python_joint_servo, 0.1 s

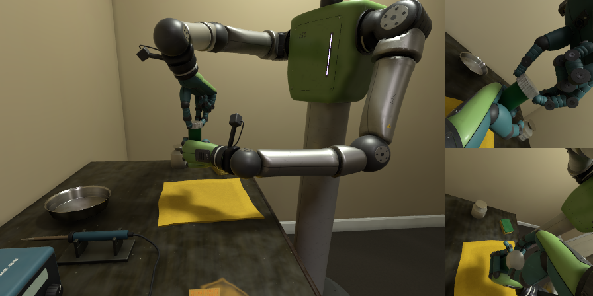R joints 91 -5 -105 45 113 -115 -161, 547 -13 230, 0 0 -100, -86 -52 0, 34, tips 16 20 124, 25 69 125, 7 68 125, -10 43 56, -22 42 51. L joints 19 8 -25 77 103 -49 2, 532 -73 165, -30 -95 0, -95 30 0, 0, tips 5 -24 122, 19 -32 77, 5 -32 74, -10 -28 70, -20 -32 61. Camera 820 576 334, -50 -82 -26, -85 52 1
right.servo_j([1.581, -0.082, -1.832, 0.780, 1.966, -2.009, -2.814])
right.gripper.move(0.034)
right.move_thumb(0.016, 0.020, 0.124)
right.move_index(0.025, 0.069, 0.125)
right.move_middle(0.007, 0.068, 0.125)
right.move_ring(-0.010, 0.043, 0.056)
right.move_little(-0.022, 0.042, 0.051)
left.servo_j([0.340, 0.133, -0.430, 1.340, 1.804, -0.852, 0.041])
left.gripper.move(0.000)
left.move_thumb(0.005, -0.024, 0.122)
left.move_index(0.019, -0.032, 0.077)
left.move_middle(0.005, -0.032, 0.074)
left.move_ring(-0.010, -0.028, 0.070)
left.move_little(-0.020, -0.032, 0.061)

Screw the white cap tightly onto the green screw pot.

right.servo_j([1.573, -0.083, -1.834, 0.777, 1.959, -2.002, -2.816])
right.gripper.move(0.019)
right.move_thumb(0.018, 0.056, 0.112)
right.move_index(0.022, 0.051, 0.120)
right.move_middle(0.006, 0.052, 0.118)
right.move_ring(-0.010, 0.043, 0.055)
left.move_thumb(0.005, -0.023, 0.122)
left.move_middle(0.005, -0.032, 0.072)
left.move_ring(-0.010, -0.029, 0.067)
left.move_little(-0.019, -0.032, 0.060)
